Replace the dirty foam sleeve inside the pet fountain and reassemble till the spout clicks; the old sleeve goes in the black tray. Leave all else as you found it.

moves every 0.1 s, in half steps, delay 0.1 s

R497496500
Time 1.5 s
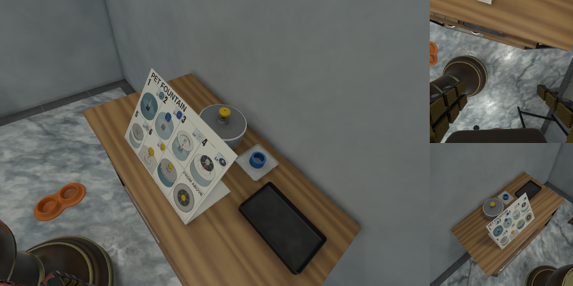C552 R472608246500600500584500445132e404460257

B503499500
B510497500
B519494500
B528491501
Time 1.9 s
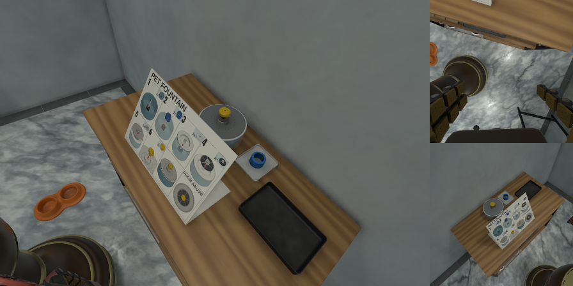C552 R476608249501600500584500445132e407460260

B535489501
B539487501
B541487501
B540487501
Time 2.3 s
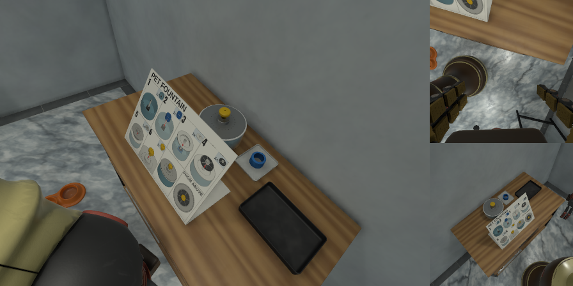C552 R490608261500600500584500445132e420460270

B537489501
B530491500
B522493500
B512496500
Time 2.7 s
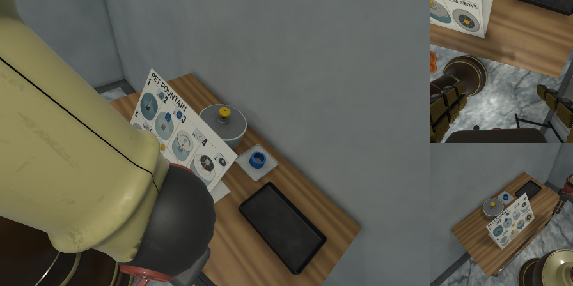C552 R498608268500600500584500445132e430460278

hold
hold
hold
hold
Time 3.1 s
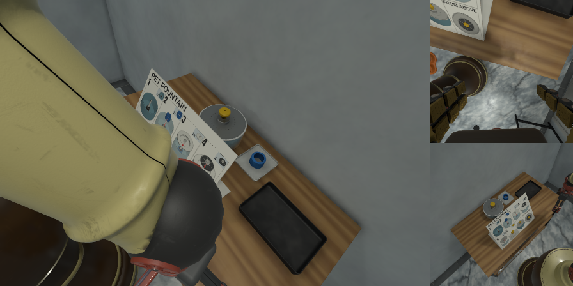C552 R498608268500600500584500445132e430460279

R502496506500500500460
R502486524500500500460
R502472546500500500460
R506458570
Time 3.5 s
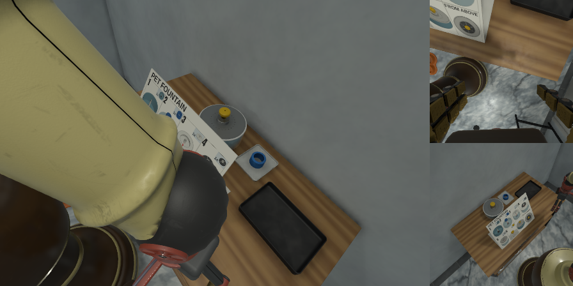C552 R500605275500600500584500445127e429459282

R512450589500500500460
R517446598500500500460
R518446600501500502460
R520448598503500500460
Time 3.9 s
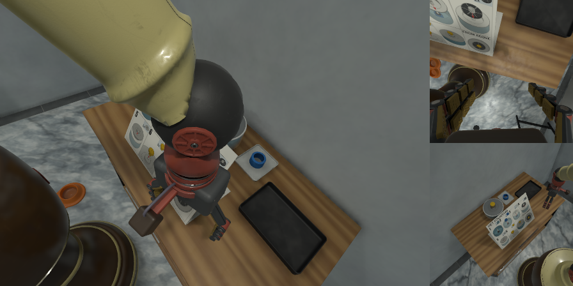C552 R503596292500600499584499445098e426455290

R522450599503500500467
R524452600
R526456603
R526460606
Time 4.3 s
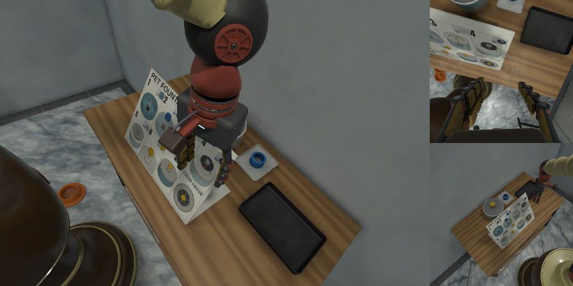C552 R509586316500600499584500445065e425455298

R526466606
R527472608
R526482609
R526490609
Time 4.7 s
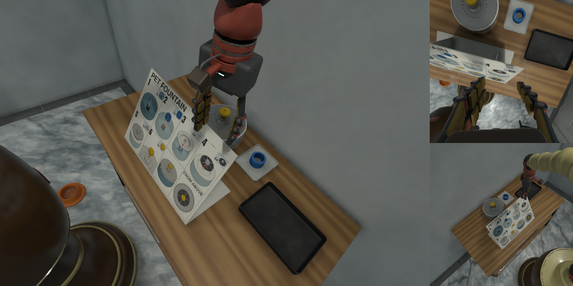C552 R515581339500600499584500445065e429458308

R526496609
R526506609
R524514607
R523526606
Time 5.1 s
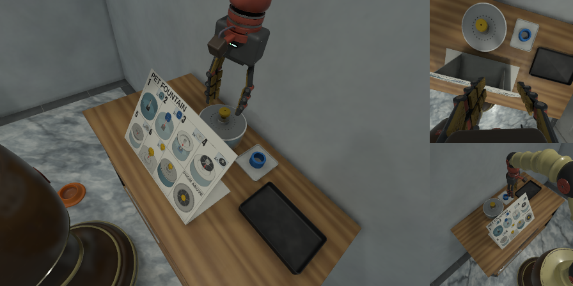C552 R521583358499600499584500445065e436465319

R521536603502498499500
R520548598
R519556594
R515568587
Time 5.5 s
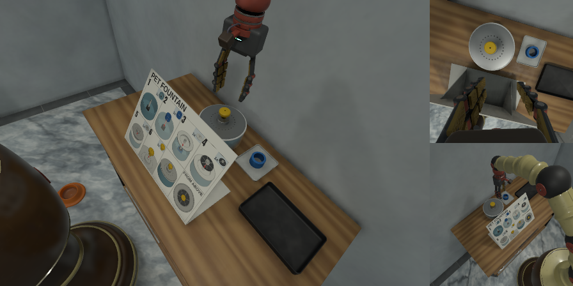C552 R526594382499600499584500446065e444477331

R511576579
R508586566
R507588552
R503576531
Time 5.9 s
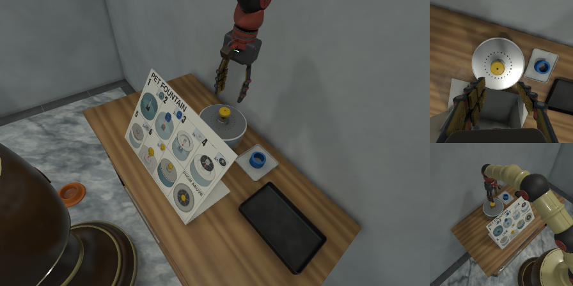C552 R528612395499600499584500446065e451492342

R500556516
R498528501
R497508497
hold
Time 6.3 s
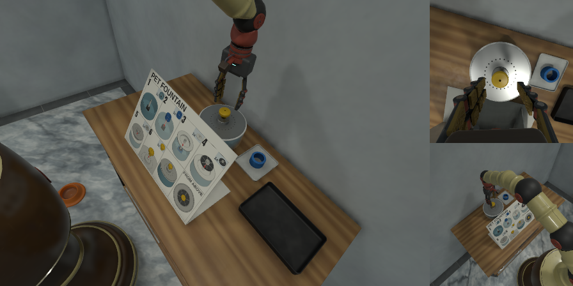C552 R528618396500600500584500446065e452497344

hold
hold
R497498500
hold
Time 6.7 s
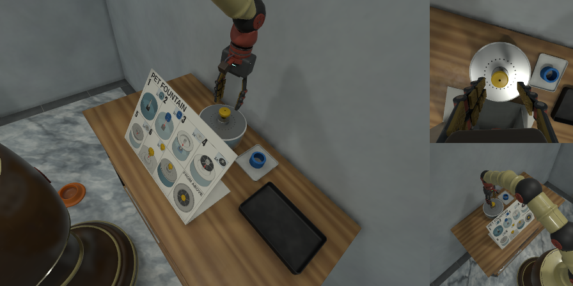C552 R528618396500600500584500446065e453497344

R494494499
hold
hold
hold
hold
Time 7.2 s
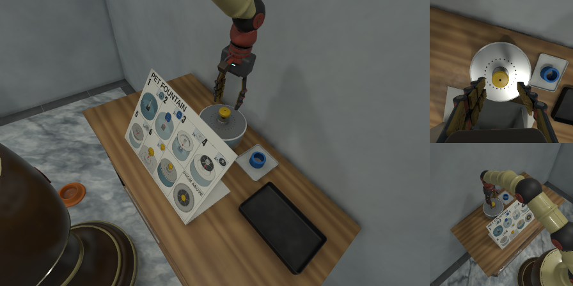C552 R528618396500600500584500446065e452496344

R496512501
R494530502
R494546502
R498548501500500500460
R497542500500500500460
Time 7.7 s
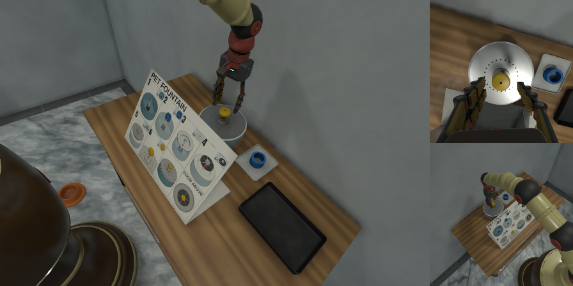C552 R528625397500600500584500446065e454502345

R496532498502500499460
R496514498
R496502498
R497494500500500500460
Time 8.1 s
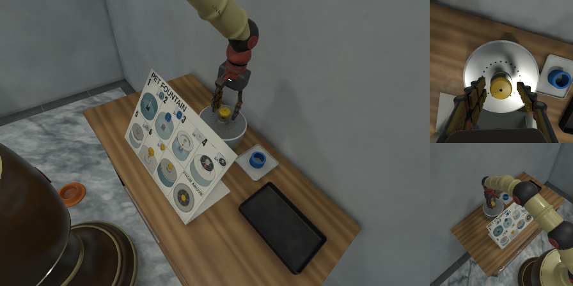C552 R528631397500600500584500446055e455504346

R497496500500500500460
R497496500500500500460
R499498498500500500490
R499498498500500500490
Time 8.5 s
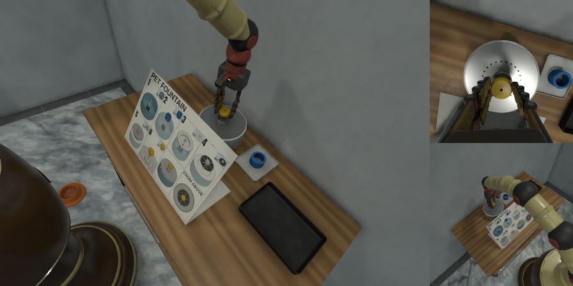C552 R528631397499600500584500446042e455504346

R499498498500500500490
hold
R499494498
R499480498
R496458501
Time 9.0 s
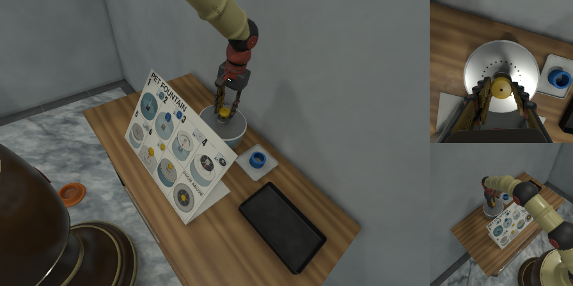C552 R528631397500600500584500446041e455504346

R485428510
R469416526
R445422546499500498500
R425444563
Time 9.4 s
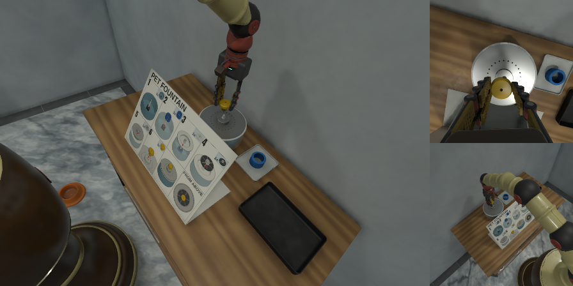C552 R524618400500600501584500446041e449494346

R416472578
R417494582
R424516584
R430530585
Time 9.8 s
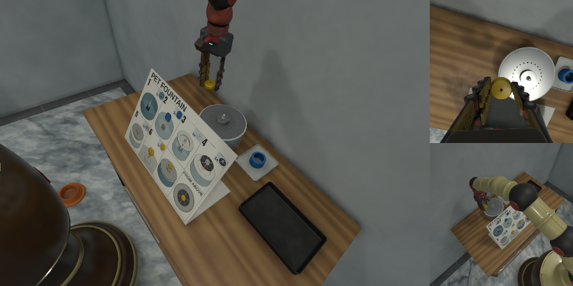C552 R506614419500600499584499446041e440493355

R437546584
R446556585
R454566583
R460572580
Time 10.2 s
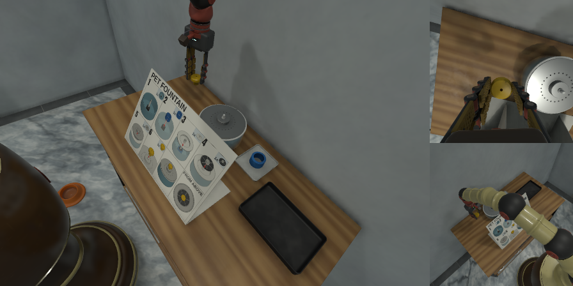C552 R496624435500600499584500446041e437504366

R468578577
R473582574
R481586571
R486588564
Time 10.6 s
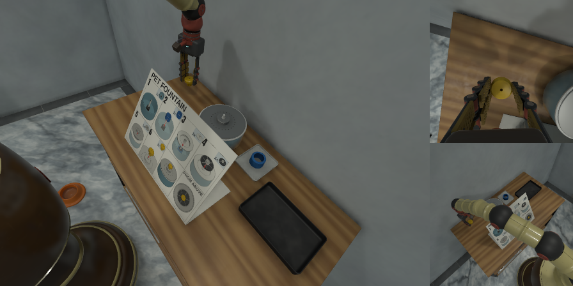C552 R490641451499600499584500446041e435525377

R490580545
R495566525
R501542507
R503524497
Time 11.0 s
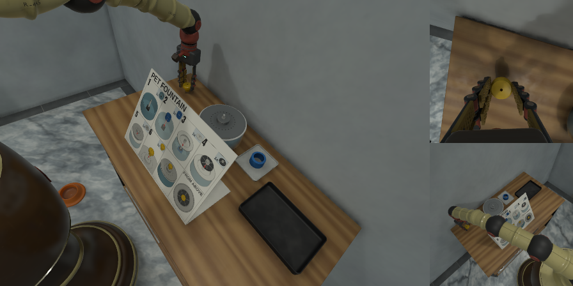C552 R488658461500600499584500446041e435543381

R501508494
R501502494
R499500496
hold
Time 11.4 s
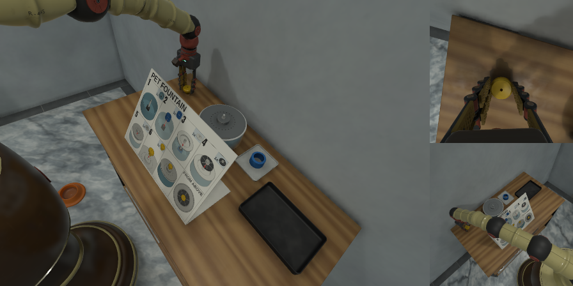C552 R488659460500600500584500446041e435544381

R499500496500500500524
hold
R499498496
R499496496
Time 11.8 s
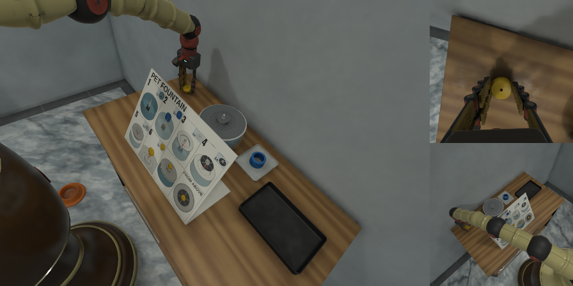C552 R488659461500600500584500446043e435545381

hold
hold
R499492493
hold
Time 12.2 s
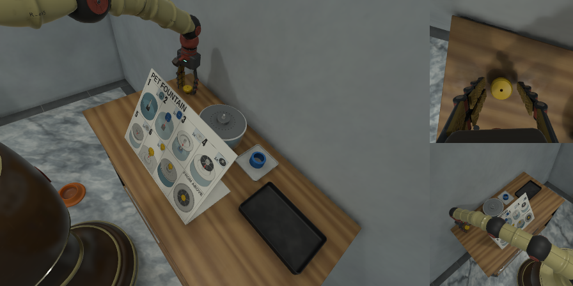C552 R488659461500600500584500446065e435544381

R499490496
R499478496
R499456493500500500505
R499428477
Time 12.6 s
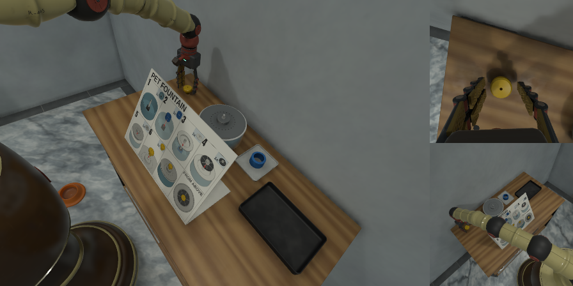C552 R488657460500600500584500446066e435540381

R499410459
R507402442
R513404432
R524410425
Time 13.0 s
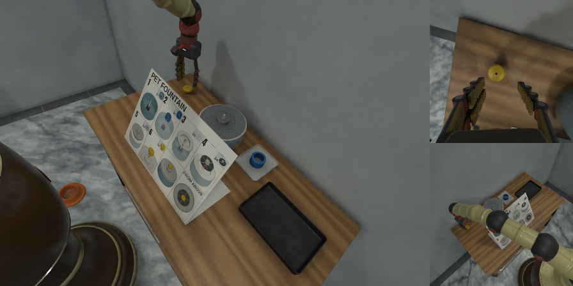C552 R489637450500600500584500446070e435517374

R531416422
R540424417
R548432413
R555440413
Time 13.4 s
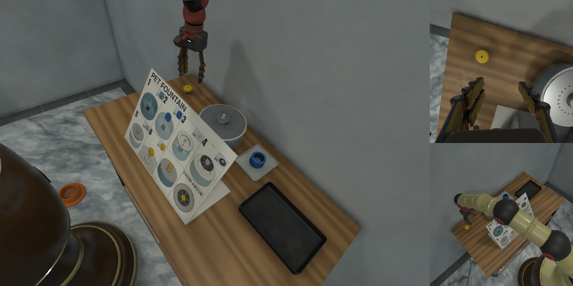C552 R497622434500600500584500446070e437500363

R560450413
R566462411
R572476411
R575492412
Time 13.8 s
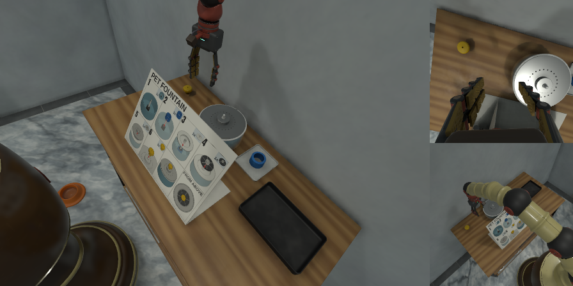C552 R511614416500600500584500446070e443494353

R574510414
R567532421
R557550434
R535554455
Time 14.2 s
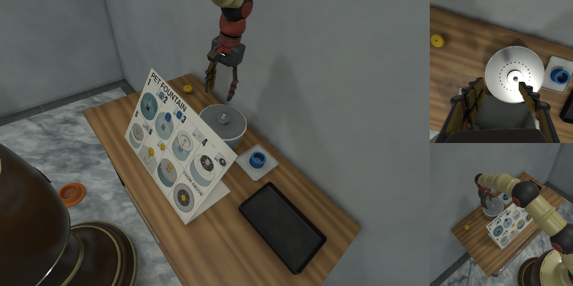C552 R524618401499600500584501446070e451498346

R516548476
R501526492
R497506497
hold
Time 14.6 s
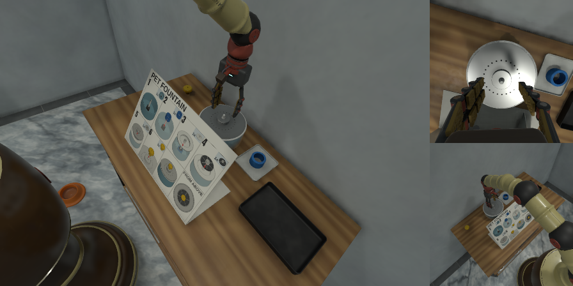C552 R528627397499600500584500446071e454502345

hold
hold
hold
R499520498
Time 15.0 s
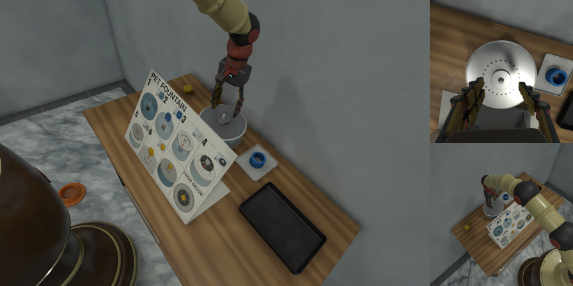C552 R528627397500600500584500446070e454502345

R499544498500500500460
R497558497500500500460
R499548498502500499460
R496528498
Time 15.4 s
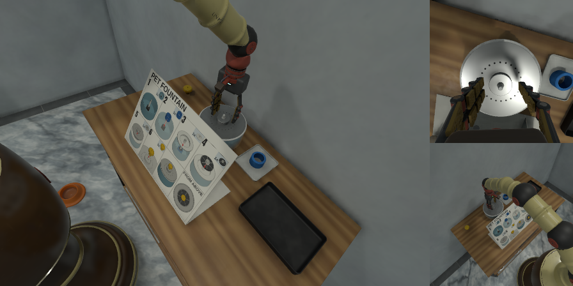C552 R528639397500600500584500446066e456509347

R496508498502500499460
R497494500500500500460
R496496498500500500460
R499496498499500498490
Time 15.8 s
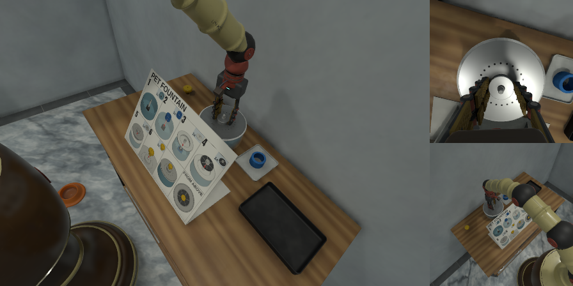C552 R528639397500600500584500446050e457510347

R499496498499500498490
R499496498500500500490
hold
hold
